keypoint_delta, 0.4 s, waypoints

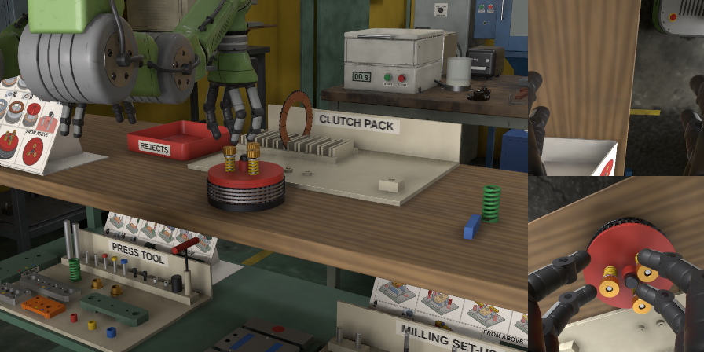R -60 261 1194, 0 100 -1, -59 1 81, 41, tips 18 -30 146, 18 27 146, -18 27 146, -18 -27 146. L -338 265 1326, 1 100 0, -55 0 -84, 126, tips 18 74 147, 18 -74 147, -18 -74 147, -18 74 147. Base. Camera 1302, 0 28 96, 100 2 0

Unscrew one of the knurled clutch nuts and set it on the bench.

R553504565473501485527500520t500498500i500504500m500504500r500496500 L500500500 B500500500
